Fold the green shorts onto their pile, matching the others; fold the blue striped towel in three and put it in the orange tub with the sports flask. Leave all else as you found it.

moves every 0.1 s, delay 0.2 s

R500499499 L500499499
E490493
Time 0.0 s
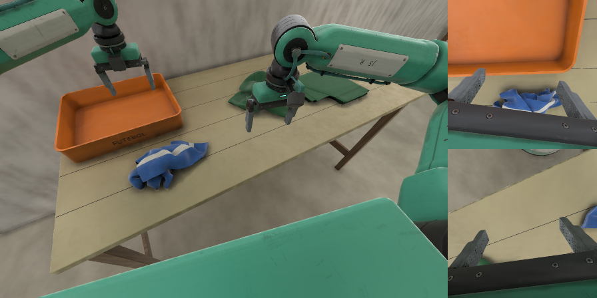C552 R527585337500600500403500475110e618543324 L422578371500600500597500525110e371535293 E485551

E464476
E431454
E402436
E389427
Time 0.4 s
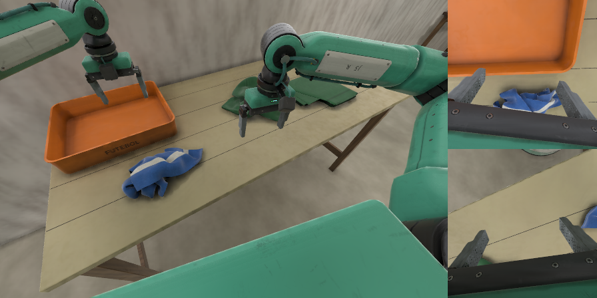C549 R519586339500600500405500468110e610544332 L412579364500600500595500532110e367536283 E481549

E396431
E423449
hold
hold
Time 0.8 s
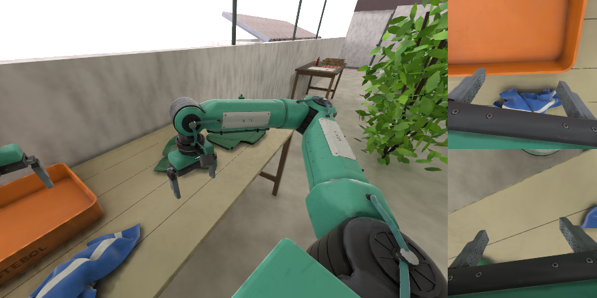C532 R469593335500600500428500431110e555551368 L362586313500600500572500569110e356543220 E456532

hold
hold
hold
hold
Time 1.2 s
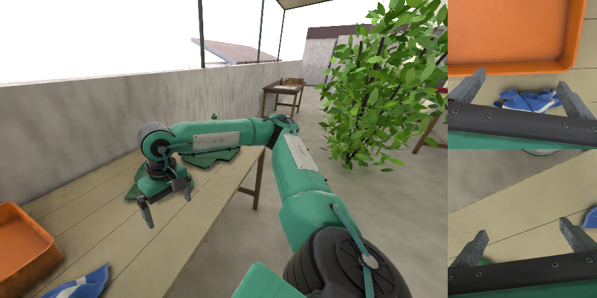C528 R458595332500600500435500424110e540553373 L353588299500600500565500576110e357545206 E450528

hold
B500498500
B501493502
L501499499 B502485504
B503476506
B503467508
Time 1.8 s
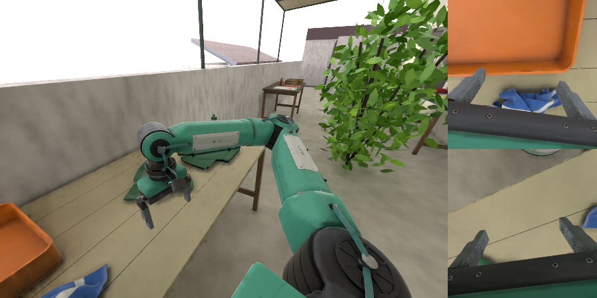C528 R458595332500600500435500424110e540553373 L353588299500600500565500576110e357545206 E450528

B504460511
B506453512
B507447514
B507442515
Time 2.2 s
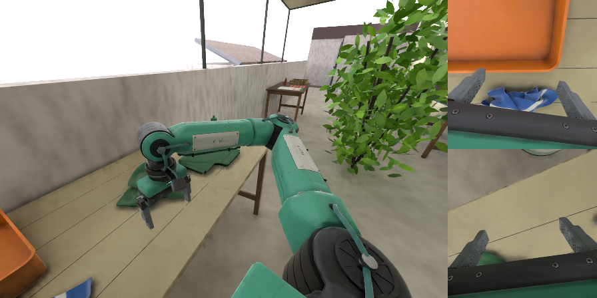C528 R458595332500600500435500424110e540553374 L353588299500600500565500576110e357545206 E450528

B507437516
B508433517
B509430518
B509428518
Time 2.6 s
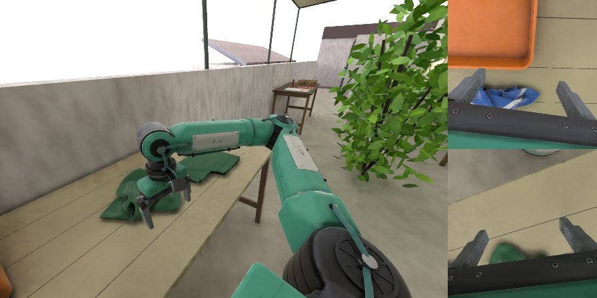C528 R458595332500600500435500424110e539553370 L353588299500600500565500576110e355545204 E450528

B509427519
B509428519
B508430518
B508432517
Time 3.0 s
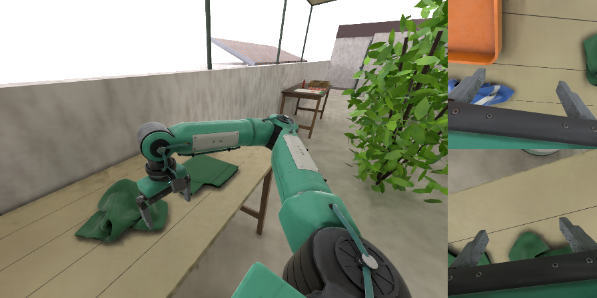C528 R458595332500600500435500424110e539553369 L353588299500600500565500576110e354545203 E450528

R500499498 B508435517
B508439516
B507444515
B506450513
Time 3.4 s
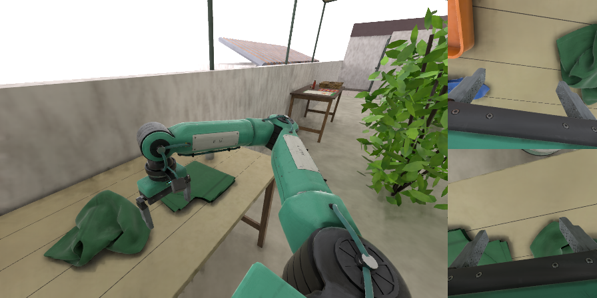C528 R458595331500600500435500424110e539553373 L353588299500600500565500576110e357545205 E450528

B505457511
B504465509
B503472507
B502480505
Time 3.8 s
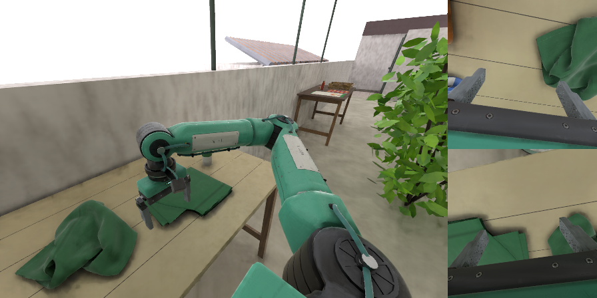C528 R458595331500600500435500424110e538553371 L353588298500600500565501576110e355545204 E450528

B501488503
hold
hold
hold
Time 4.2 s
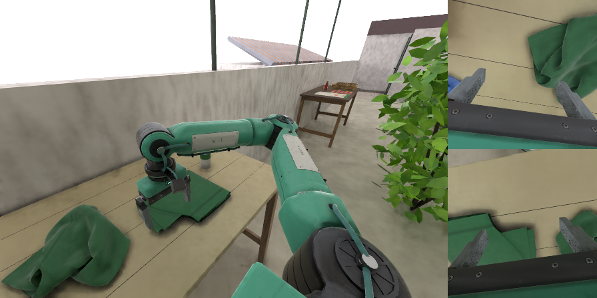C528 R458595331500600500435500424110e539552372 L353588298500600500565500576110e356545205 E450528

hold
hold
R501498499 L501498499
R500494498e498496500 L500494498e500496502
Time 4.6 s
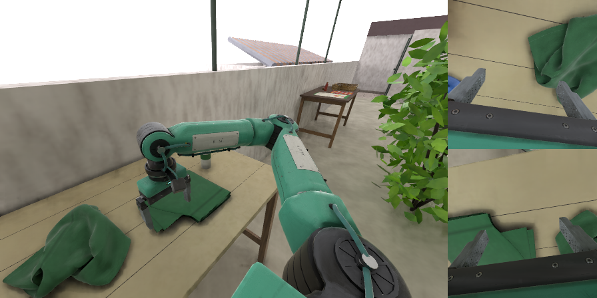C528 R458595332500600500435500424110e540553373 L353588299500600500565500576110e357545205 E450528

R500488498e498489500 L500488498e500490502
R500481499e499482500 L500481499e500483502
R501476499e499478500 L501476499e501479503
R501472499e498478500 L501472499e501478503
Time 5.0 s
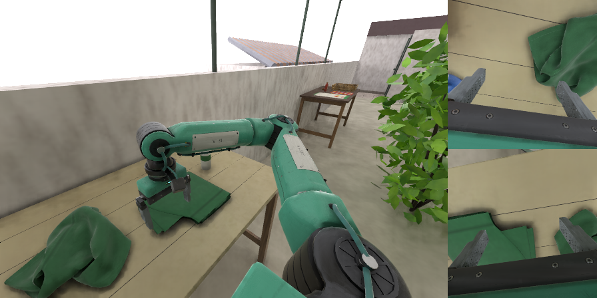C528 R458595331500600500435500424110e540554373 L353588298500600500565500576110e357545205 E450528

R500474499e498479500 L501474498e501479503
R500478499e498481500 L500479499e501481502
R500481499e498483500 L500482499e500483502
R500480499e498481500 L500480499e500482502
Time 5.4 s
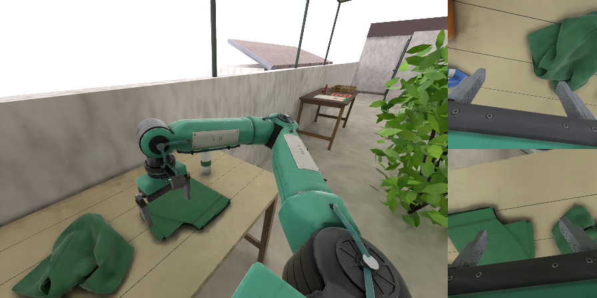C528 R458593332500600500435500424110e539552373 L353586298500600500565500576110e357543206 E450528

R501481498e499480500 L501480498e500481502
R501480498e499481500 L501480498e500481502
R501479499e498481500 L501479499e500481503
R500477499e498479500 L500477499e500480503
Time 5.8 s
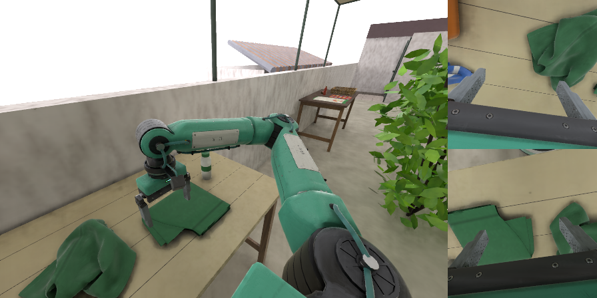C528 R458593331500600500435500424110e540553373 L353586298500600500565500576110e357545205 E450528

R500477499e498478500 L500478499e500479503
R500477499e498478500 L500477498e501478502
R501479499e499480500 L501479498e501481502
R501483498e499483500 L501482499e500484502
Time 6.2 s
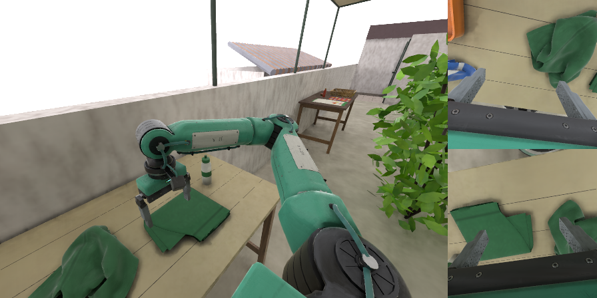C528 R458593331500600500435500424110e540553373 L353586298500600500565500576110e357545205 E450528

R500488498e499485501 L501488499e499486502
R500494499 L500494499
hold
hold
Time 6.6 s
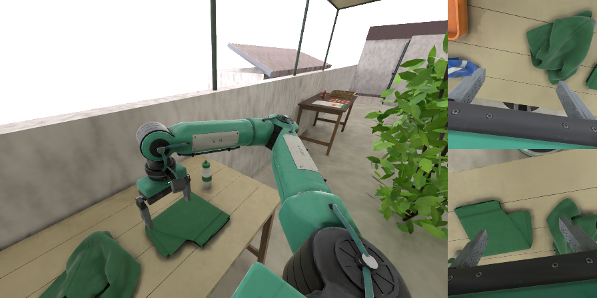C528 R458596331500600500435500424110e540553373 L353588298500600500565500576110e357545205 E450528

hold
hold
E502501
E519512
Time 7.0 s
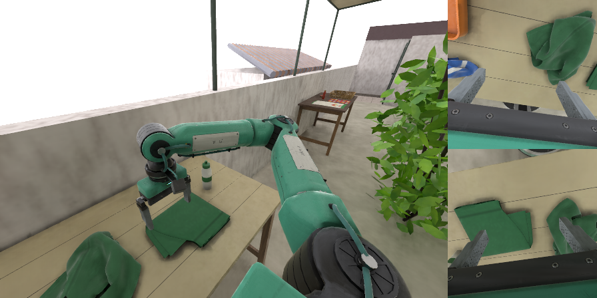C528 R458595331500600500435500424110e540553373 L353588298500600500565500576110e357545205 E450528

E549531
E583552
E607568
E615573
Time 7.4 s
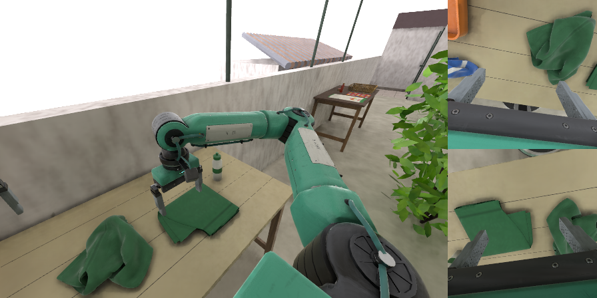C532 R470593335500600500427500431110e556551368 L362586314500600500572500569110e356543221 E456532

E604565
E574546
hold
hold
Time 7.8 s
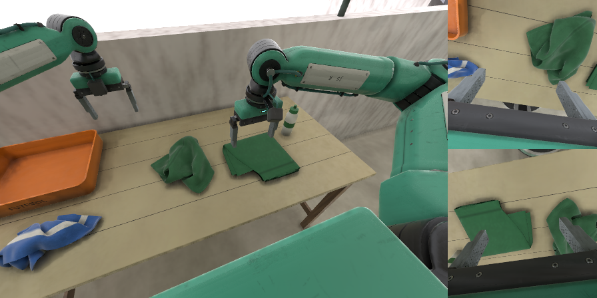C549 R521586338500600500404500471110e613544329 L416579366500600500595500530110e368536286 E483549

hold
hold
hold
hold
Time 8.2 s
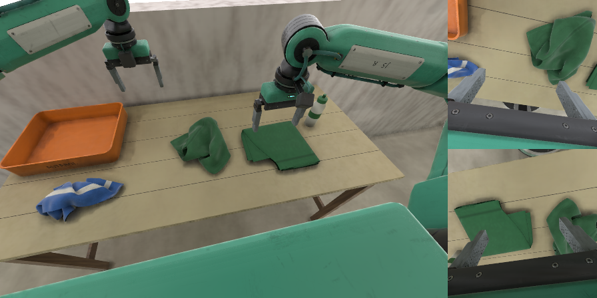C552 R532585336500600500402500480110e622543318 L429578374500600500598500521110e374535298 E488552

L501500498
L508502494
L516506490
L525509485
L531511482
L533512481
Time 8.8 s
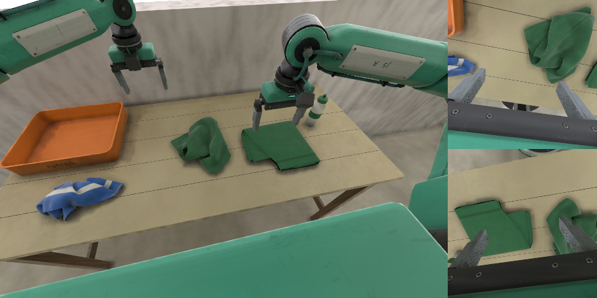C552 R532585336500600500402500480110e622543318 L434580371500600500598500521110e375535299 E488552

L534513481e510503507
L534513481
L533512481
L533513481
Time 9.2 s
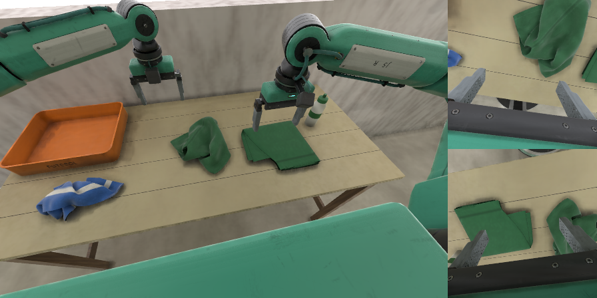C552 R532585336500600500402500480110e622543318 L450586363499600500598501521110e379537302 E488552

L533513480500501499500
L533513481
L531512482
L525510485e514503508
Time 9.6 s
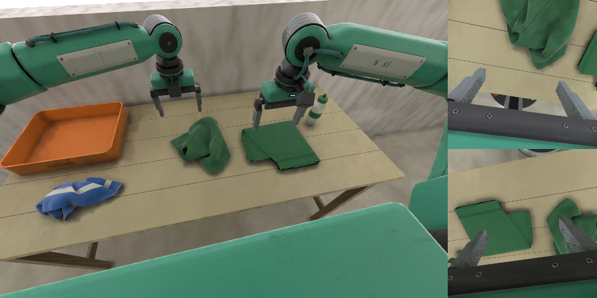C552 R532585336500600500402500480110e622543318 L464592355500600500598500520110e384539305 E488552

L517506489e510499505
L509502493e506500503
L502500497
hold
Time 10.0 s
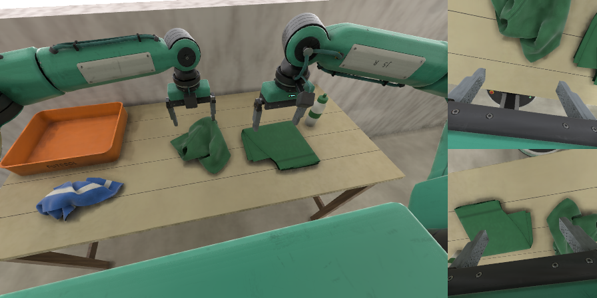C552 R532585336500600500402500480110e621543318 L472595351500600500598500520110e388540308 E488552

hold
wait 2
L499498498
L498498498
L498498498
